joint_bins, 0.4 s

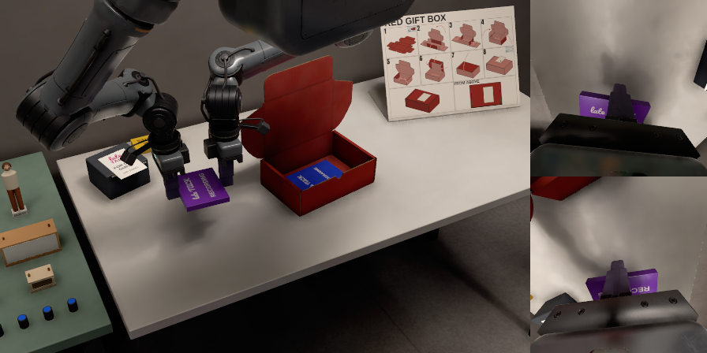R joints 28 11 -77 80 -66 -57 64, 273 15 120, 0 2 -100, -96 27 1, 0. L joints 27 32 -70 91 -64 -48 21, 309 137 122, -1 -3 -100, 96 -27 0, 0. Torso joints 687. Base. Camera -777 718 1045, 64 -50 -59, -62 -78 -1

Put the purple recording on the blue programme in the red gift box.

128 128 128 128 128 128 128 0 128 128 128 128 128 128 128 0 128 122 123 128
